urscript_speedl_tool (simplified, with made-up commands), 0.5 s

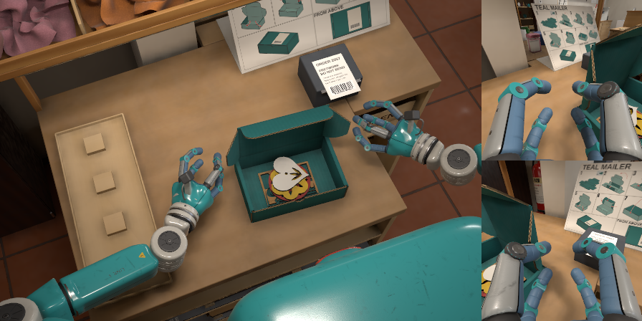R 235 1025 611, -77 18 61, 54 69 47, 40, tips 0 -27 123, 27 0 123, 0 27 123, -27 0 123. L -93 1025 516, 31 18 94, 71 -70 -10, 40, tips 0 27 123, 27 0 123, 0 -27 123, -27 0 123. Base. Camera 1168, -2 89 45, 100 2 0

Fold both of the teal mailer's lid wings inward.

right: speedl(in_tool([-0.027, -0.029, 0.012, -0.01, 0.02, 0.02]), a=5)
right: rq_move(173)
right: set_thumb([0.000, 0.000, 0.000])
right: set_index([0.000, 0.000, 0.000])
right: set_middle([0.000, 0.000, 0.000])
right: set_ring([0.000, 0.000, 0.000])
left: speedl(in_tool([-0.019, 0.021, 0.016, -0.02, -0.02, 0.00]), a=5)
left: rq_move(172)
left: set_thumb([0.000, 0.000, 0.000])
left: set_index([0.000, 0.000, 0.000])
left: set_middle([0.000, 0.000, 0.000])
left: set_ring([0.000, 0.000, 0.000])
set_base([0.000, 0.000, 0.000])
